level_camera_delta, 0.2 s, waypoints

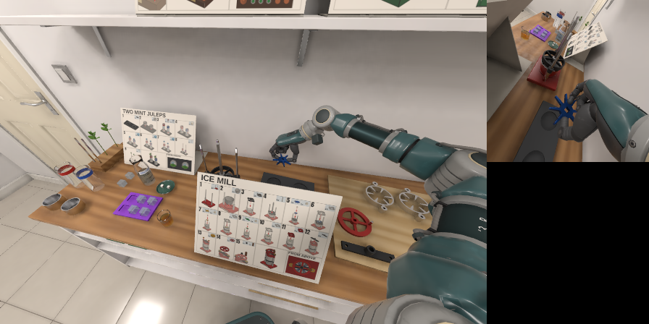R 154 445 484, -6 100 -6, -93 -3 37, 19, tips 17 21 108, 18 66 111, 6 45 63, -10 43 56, -22 42 51. Base. Head -17 43. Camera 633, 0 69 73, 100 0 0

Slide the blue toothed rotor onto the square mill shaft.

R500499500500500500485t500507496i502486493m500500500r500499500l501499501 B500500500 E500500
